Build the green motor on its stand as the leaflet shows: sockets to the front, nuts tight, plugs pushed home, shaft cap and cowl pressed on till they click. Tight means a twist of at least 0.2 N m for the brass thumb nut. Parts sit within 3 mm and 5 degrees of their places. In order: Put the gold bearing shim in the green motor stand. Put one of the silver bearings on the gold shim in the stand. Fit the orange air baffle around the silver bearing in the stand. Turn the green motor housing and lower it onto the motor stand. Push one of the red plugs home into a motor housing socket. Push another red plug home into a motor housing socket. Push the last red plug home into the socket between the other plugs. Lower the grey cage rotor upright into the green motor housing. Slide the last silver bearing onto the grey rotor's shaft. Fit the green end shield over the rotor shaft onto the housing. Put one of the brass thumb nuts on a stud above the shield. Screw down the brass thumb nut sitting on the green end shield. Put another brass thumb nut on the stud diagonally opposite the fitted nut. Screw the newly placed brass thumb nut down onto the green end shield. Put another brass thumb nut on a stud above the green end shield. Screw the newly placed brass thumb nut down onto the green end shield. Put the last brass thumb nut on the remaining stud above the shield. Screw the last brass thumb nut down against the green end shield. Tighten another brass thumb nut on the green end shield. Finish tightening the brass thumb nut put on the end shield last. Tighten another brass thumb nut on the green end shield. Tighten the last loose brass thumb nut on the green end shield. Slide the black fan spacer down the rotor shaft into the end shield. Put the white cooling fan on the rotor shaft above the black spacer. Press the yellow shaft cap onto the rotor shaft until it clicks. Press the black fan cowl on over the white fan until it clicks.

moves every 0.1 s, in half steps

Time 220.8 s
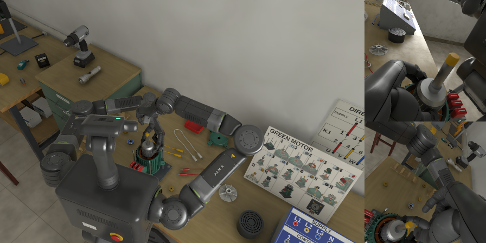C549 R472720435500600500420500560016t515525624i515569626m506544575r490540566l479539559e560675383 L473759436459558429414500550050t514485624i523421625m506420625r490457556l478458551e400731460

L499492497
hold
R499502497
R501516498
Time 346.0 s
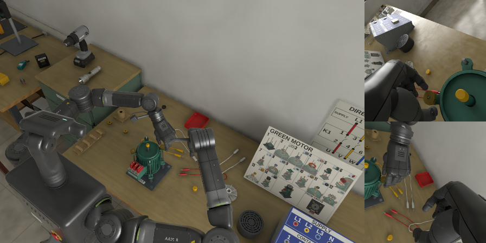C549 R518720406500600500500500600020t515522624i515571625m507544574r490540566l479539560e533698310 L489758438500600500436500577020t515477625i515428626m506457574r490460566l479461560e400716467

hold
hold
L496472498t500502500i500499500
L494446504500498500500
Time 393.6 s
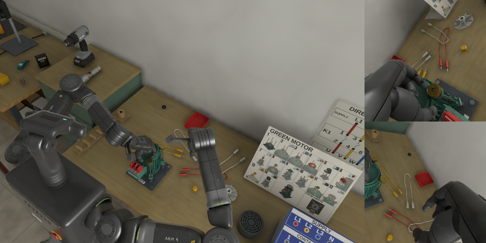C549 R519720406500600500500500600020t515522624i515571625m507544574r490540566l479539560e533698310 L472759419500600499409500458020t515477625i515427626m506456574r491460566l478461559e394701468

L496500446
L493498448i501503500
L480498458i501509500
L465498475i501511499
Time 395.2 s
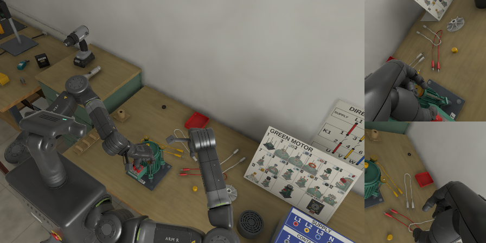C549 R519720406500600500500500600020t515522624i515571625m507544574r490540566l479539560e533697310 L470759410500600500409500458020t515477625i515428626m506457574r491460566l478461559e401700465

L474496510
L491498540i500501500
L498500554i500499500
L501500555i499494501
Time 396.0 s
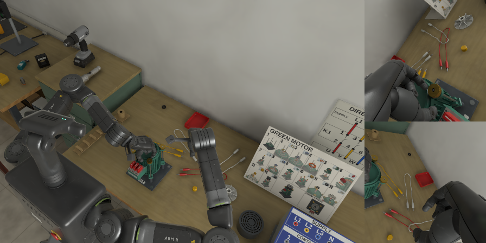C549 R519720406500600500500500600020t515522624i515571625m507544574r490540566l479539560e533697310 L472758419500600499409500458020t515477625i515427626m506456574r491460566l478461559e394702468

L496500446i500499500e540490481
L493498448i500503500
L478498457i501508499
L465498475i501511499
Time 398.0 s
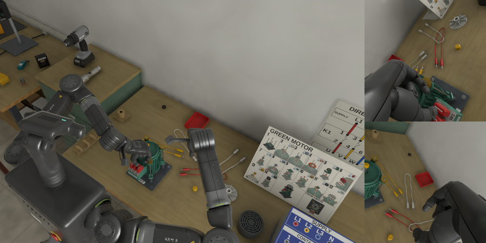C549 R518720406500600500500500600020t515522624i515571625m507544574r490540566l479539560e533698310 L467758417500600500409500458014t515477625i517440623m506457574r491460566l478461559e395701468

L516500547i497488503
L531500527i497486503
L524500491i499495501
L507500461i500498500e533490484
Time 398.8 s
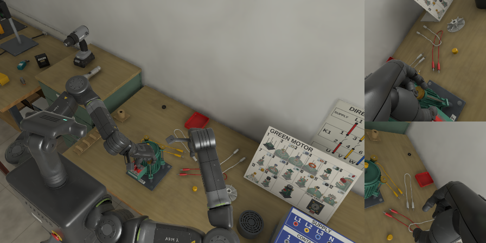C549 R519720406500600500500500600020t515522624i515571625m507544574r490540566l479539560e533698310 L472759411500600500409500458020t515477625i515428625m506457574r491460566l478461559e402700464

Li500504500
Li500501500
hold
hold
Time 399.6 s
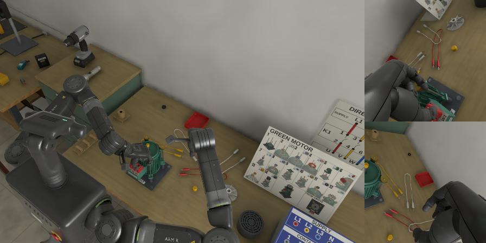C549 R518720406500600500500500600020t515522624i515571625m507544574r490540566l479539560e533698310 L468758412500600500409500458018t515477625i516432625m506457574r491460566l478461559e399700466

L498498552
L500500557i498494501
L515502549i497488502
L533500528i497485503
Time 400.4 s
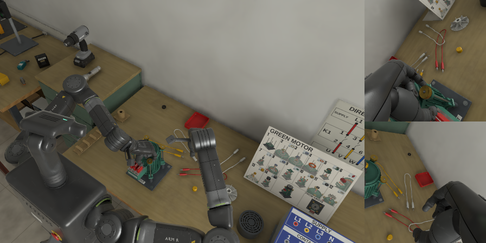C549 R519720406500600500500500600020t515522624i515571625m507544574r490540566l479539560e533698310 L472759414500600500409500458024t515477625i514420626m506456574r491460566l478461559e399700466

L480498458i501508499
L465498475i501510499
L474496510i501507499
L489498539i500502500
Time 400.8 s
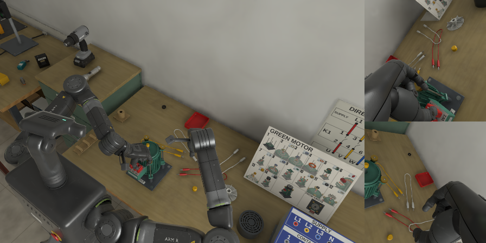C549 R518720406500600500500500600020t515522624i515571625m507544574r490540566l479539560e533698310 L468758412501600500409500458018t515477625i516432625m506457574r491460566l478461559e399700466

L498500554
L501500555i499494501
L518500548i498488502
L532500526i498486502
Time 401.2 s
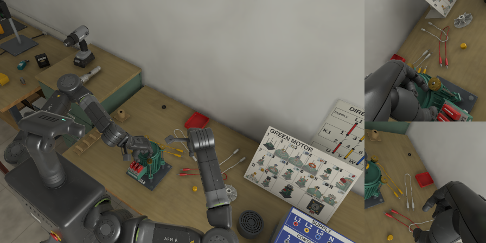C549 R518720406500600500500500600020t515522624i515571625m507544574r490540566l479539560e533698310 L470758421500600499409500458019t515477625i515430625m506456574r491460566l478461559e392702469

L524500491i499496501e525496489
L507500461i500499500e533490484
L496500446
L493498448
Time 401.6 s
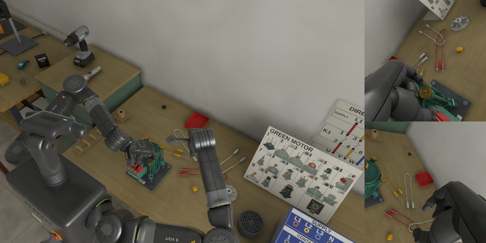C549 R519720406500600500500500600020t515522624i515571625m507544574r490540566l479539560e533698310 L472759414500600500409500458023t515477625i514421626m506457574r491460566l478461559e399701466

L478496457i501508499
L465498475i501510499
L474498508
L491498540i500501500
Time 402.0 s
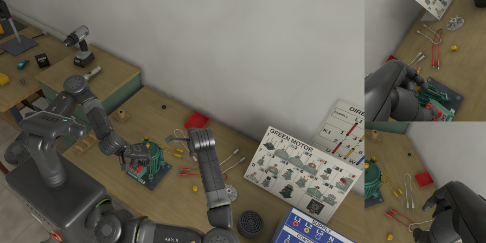C549 R518720406500600500500500600020t515522624i515571625m507544574r490540566l479539560e533698310 L468759412500600500409500458018t515477625i516432625m506457574r491460566l478461559e400700466

L498498554
L501498555i498494501
L516500547i497488503e482498505
L533500528i497486503e506498496
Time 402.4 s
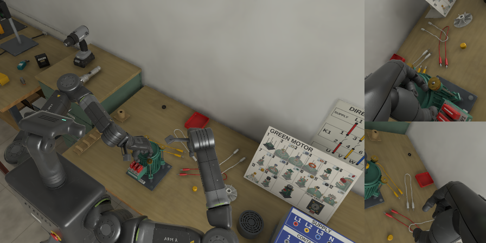C549 R518720406500600500500500600020t515522624i515571625m507544574r490540566l479539560e533698310 L470758421500600499409500458018t515477625i515430626m506456574r491460566l478461559e392701469

L524498491
L507500461
L498500446i500498500
L493498448i501502499
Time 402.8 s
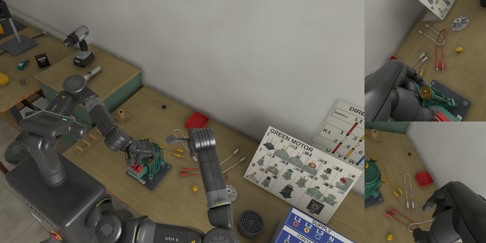C549 R519720406500600500500500600020t515522624i515571625m507544574r490540566l479539560e533698310 L472759414500600500409500458024t515477625i513420626m506456574r491460566l478461559e399701466

L478498457i502508499
L467498476i501510499
L474498510i500507499
L489498539i500502500
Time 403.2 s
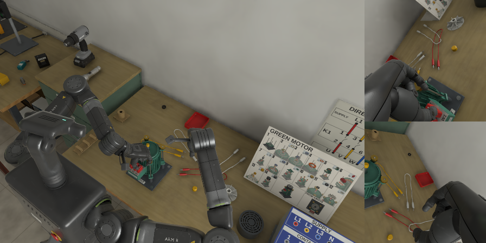C549 R518720406500600500500500600020t515522624i515571625m507544574r490540566l479539560e533697310 L468759412500600500409500458018t515477625i516432625m506457574r491460566l478461559e399701466

L498498552
L503498556i499494501e462502516
L518500548i498489502e482496505
L531500527i497486503e506498496
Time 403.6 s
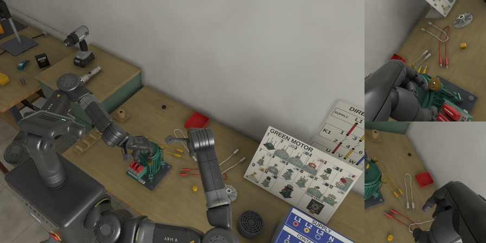C549 R518720406500600500500500600020t515522624i515571625m507544574r490540566l479539560e533698310 L470758421500600499409500458018t515477625i515431625m506456574r491460566l478461559e392701469

L524500491i499495501
L507500461i499496501
L496500446i500498500
L493498447i500502499
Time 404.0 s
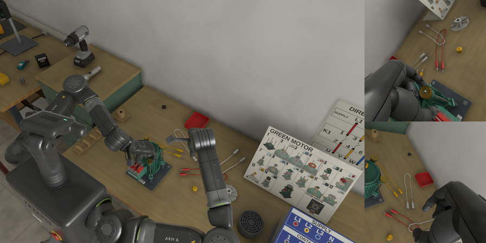C549 R519720406500600500500500600020t515522624i515571625m507544574r490540566l479539560e533698310 L472759414500600500409500458024t515477625i514420626m506456574r491460566l478461559e399701466

L480498458i502508499
L465498475i501510499
L472496509i501506499
L489498539i500502500
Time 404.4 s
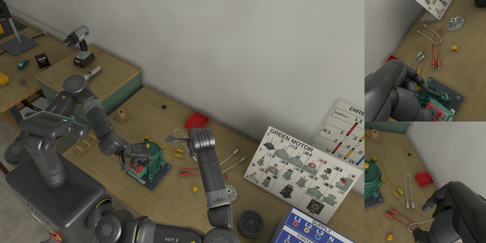C549 R518720406500600500500500600020t515522624i515571625m507544574r490540566l479539560e533698310 L468758412501600500409500458018t515477625i516432625m506457574r491460566l478461559e399700466

L498500552
L503500556i498494501
L518500548i498489502e482498505
L531498527i498486502e503494497
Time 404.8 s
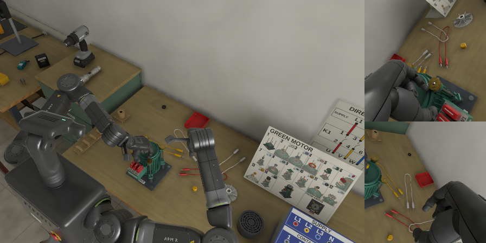C549 R518720406500600500500500600020t515522624i515571625m507544574r490540566l479539560e533698310 L470758421500600499409500458018t515477625i515430625m506456574r491460566l478461559e392701469

L522498490i499494501e525498489
L505500460e535502485
L498498446e542498480
L494498449i500503500e538492480
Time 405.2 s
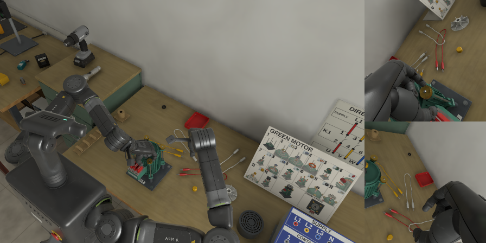C549 R519720406500600500500500600020t515522624i515571625m507544574r490540566l479539560e533698310 L472758414500600500409500458024t515477625i514420626m506456574r491460566l478461559e399701466

L480498458i501509499
L465500475i501510499
L474498510i501507499
L491498540i500502500
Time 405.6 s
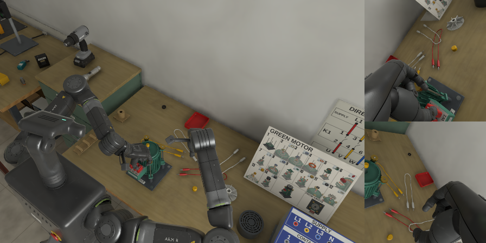C549 R518720406500600500500500600020t515522624i515571625m507544574r490540566l479539560e533697310 L468759412501600499409500458018t515477625i516432625m506457574r491460566l478461559e399700466

L498498554
L501498555i498494501
L516500547i498488502
L531500527i498486502
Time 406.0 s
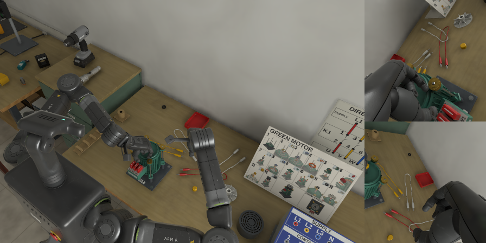C549 R518720406500600500500500600020t515522624i515571625m507544574r490540566l479539560e533697310 L470758421500600499409500458018t515477625i515431625m506456574r491460566l478461559e392702469

L524500491i499495500
L507500461
L496498446e540490481
L493498447i501503500e541488477
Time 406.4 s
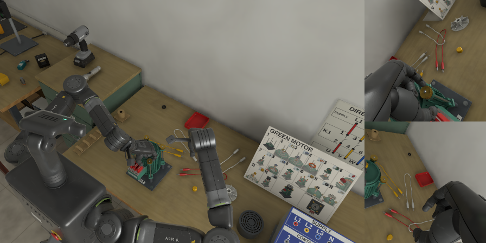C549 R519720406500600500500500600020t515522624i515571625m507544574r490540566l479539560e533697310 L472758414500600500409500458024t515477625i513420626m506456574r491460566l478461559e398701466

L478498457i502509500
L465498475i502511500
L474496510
L491498540i500501500
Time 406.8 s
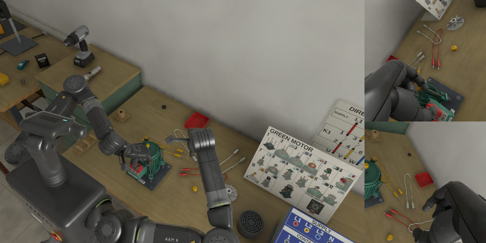C549 R518720406500600501500499600020t515522624i515571625m507544574r490540566l479539560e533698310 L468758412501600500409500458018t515477625i516432626m506457574r491460566l478461559e400700466

L499500555
L500500553i498494500
L501500538i497488502
Li497486502
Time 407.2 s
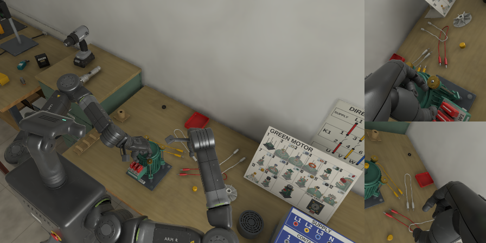C549 R518720406500600500500500600020t515522624i515571625m507544574r490540566l479539560e533698310 L468759420500600499409500458019t515477625i515430625m506456574r491460566l478461559e392702469

Li499496500
Li500498500
L496500500
hold
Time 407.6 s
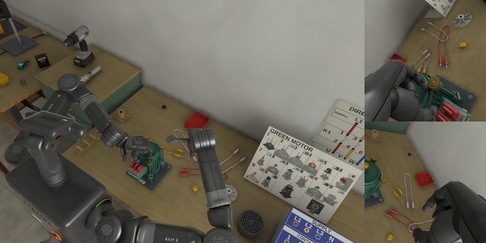C549 R519720406500600500500500600020t515522624i515571625m507544574r490540566l479539560e533698310 L468758420500600500409500458020t515477625i515428625m506456574r491460566l478461559e392702469

hold
L514500508i500501500
L532500512
L537500497e533498484
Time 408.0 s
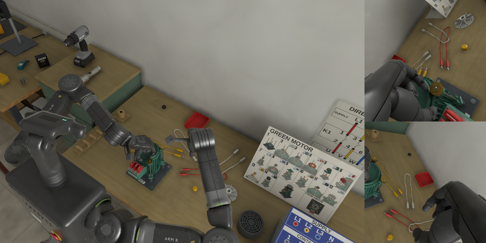C549 R518720406500600500500500600020t515522624i515571625m507544574r490540566l479539560e533698310 L472759422500600500409500458019t515477625i515429625m506457574r491460566l478461559e393702469

L530498476e540490481
L517498477e532496484
Le511498494
Li500501500
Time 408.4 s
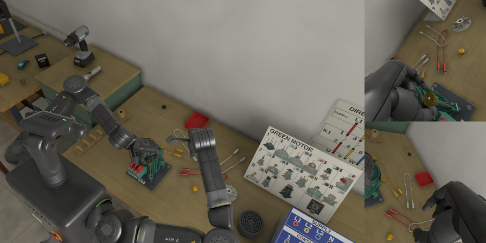C549 R519720406500600500500500600020t515522624i515571625m507544574r490540566l479539560e533698310 L476759418500600500409500458019t515477625i515429625m506457574r491460566l478461559e399701466

hold
hold
hold
L498470499
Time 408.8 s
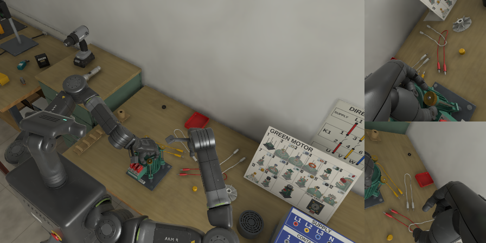C549 R518720406500600500500500600020t515522624i515571625m507544574r490540566l479539560e533698310 L475758418500600499409500458019t515477625i515429626m506457574r491460566l478461559e399701466

L498444499
L498426499
L496430500
L496452500
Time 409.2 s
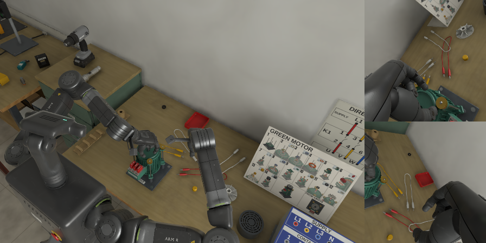C549 R518720406500600500500500600020t515522624i515571625m507544574r490540566l479539560e533698310 L475744418501600500409500458019t515477625i515429626m506457574r491460566l478461559e397694465

hold
hold
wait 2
L498498499
Lt500504501i500495501
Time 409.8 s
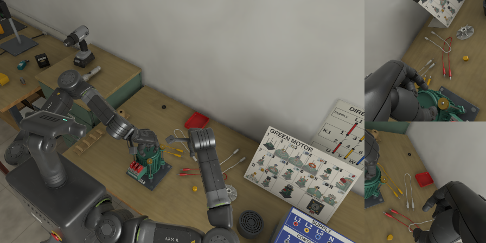C549 R518720406500600500500500600020t515522624i515571625m507544574r490540566l479539560e533698310 L476744418500600500409500458019t515477625i515429626m506457574r491460566l478461559e397693465

Lt500514502i499484502
Lt500526500i500473500
Lt500529498i500472497
Lt500522496
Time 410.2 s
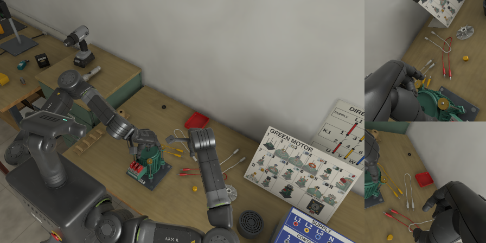C549 R518720406500600500500500600020t515522624i515571625m507544574r490540566l479539560e533698310 L476744418500600500409500458062t515505625i515399625m506457574r491460566l478461559e397693465

Lt500512497
Lt500504499
hold
L497500501t500493501i500503501
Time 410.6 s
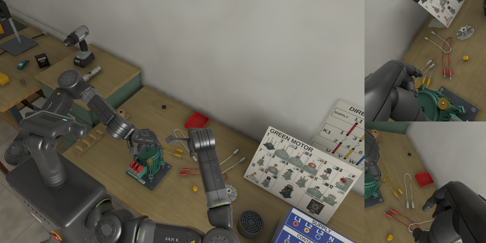C549 R518720406500600500500500600020t515522624i515571625m507544574r490540566l479539560e533698310 L476744418500600500409500458071t515512623i515395624m506457574r491460566l478461559e397693465

L497514503500494500500t500487501i500508501
L497532503500490500500t500485500i500512501
L495548502502488501500t500488496i500512499
L495554502502490501500t500489489i500512491e515518500
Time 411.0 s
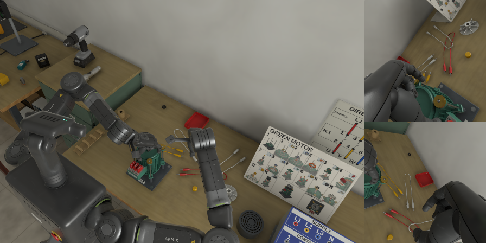C549 R518720406500600500500500600020t515522624i515571625m507544574r490540566l479539560e533698310 L475751419500600500412500452046t515494622i515410625m506457574r491460566l478461559e398696465

L495548502500494500500t501488484i501513484
L497536501t501491487i501511485
L497520501t501491492i501510491
Lt500497497i500503497
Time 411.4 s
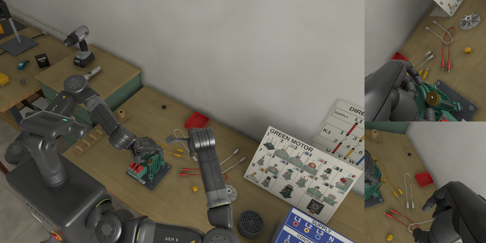C549 R518720406500600500500500600020t515522624i515571625m507544574r490540566l479539560e533698310 L475758419500600500413500450026t517482607i516425608m506457574r491460566l478461559e400700465

L496498498t500496499i500503499
Lt500498499i501503499
Lt501489497i502512496m500500498r499500498l501500499
Lt500498500i500502500m500499500r499500500l500500501
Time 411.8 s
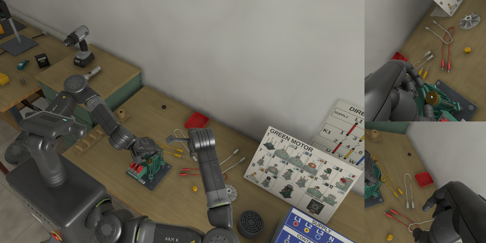C549 R518720406500600500500500600020t515522624i515571625m507544574r490540566l479539560e533698310 L475758419500600500413500450016t517475605i518433606m506456573r490460565l479461559e400700465

Lt501493499i501507498m500500499r500500499l500500499
Lt500504501i499496502m500500501r500500501l500500501
Lt500503501i499497501
hold
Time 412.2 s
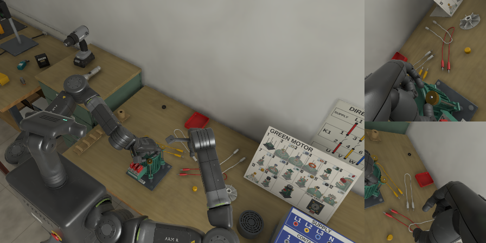C549 R518720406500600500500500600020t515522624i515571625m507544574r490540566l479539560e533698310 L475758419500600500413500450019t517477606i517430607m506456574r490460566l478461560e400700465

hold
hold
L497512501
L497526501
L498530499501500498500
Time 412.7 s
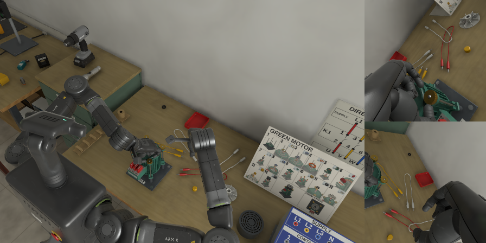C549 R518720406500600500500500600020t515522624i515571625m507544574r490540566l479539560e533698310 L475761419500600500413500450020t517478607i517429607m506456574r490460566l479461560e400702466

L498526499
hold
L496504500
hold
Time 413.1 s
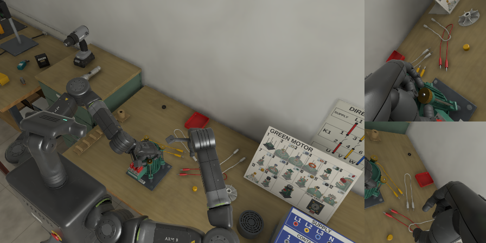C549 R519720406500600500500500600020t515522624i515571625m507544574r490540566l479539560e533698310 L475764419500600500413501450020t517478607i517429607m506456574r490460566l478461560e401704466

hold
L498498499t500497500i500502500
Lt501495500i501505500
hold
Lt500497500i500505501
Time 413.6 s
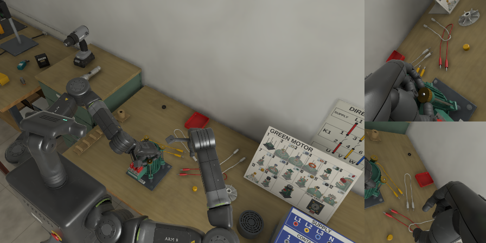C549 R519720406500600500500500600020t515522624i515571625m507544574r490540566l479539560e533698310 L475765419500600500413500450014t517474607i518433607m506456574r490460566l479461560e401704466

Lt500498500i500505501
Lt499503500i500505500
hold
Lt501493497i502508496m500500499r500500499l500500499
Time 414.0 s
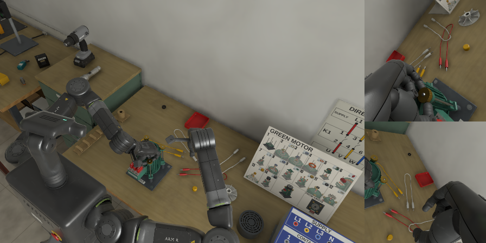C549 R519720406500600500500500600020t515522624i515571625m507544574r490540566l479539560e533698310 L475765419500600500413501450014t517475607i518437609m506456574r490460566l479461560e401704466

Lt502482493i503516491m500500497r500500497l501500497
Lt503474487i505522484m500500497
Lt503475487i505522484m500500497r500500497l501499497
Lt504475487i506524484m500500497r500500497l501499497
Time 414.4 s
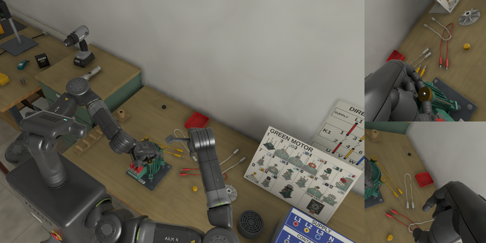C549 R518720406500600500500500600020t515522624i515571625m507544574r490540566l479539560e533698310 L475765420500600500413500450007t517470605i518439607m506456571r490460563l479461557e401704466

Lm500500497
Lm500500497r500500497l500500498
Lm500500497r500499497l500500498
hold
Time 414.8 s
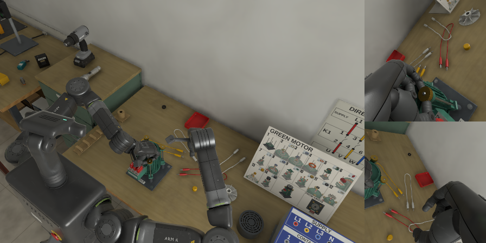C549 R518720406500600500500500600020t515522624i515571625m507544574r490540566l479539560e533698310 L475765420500600500413500450007t517469606i518439607m506456567r490460559l479460554e401704466

Lt504476485m500500497r500499498l500499498
hold
L499496497500502500500
L501496498500514500500m500499498r500499499l500499499
L502496496500526500500
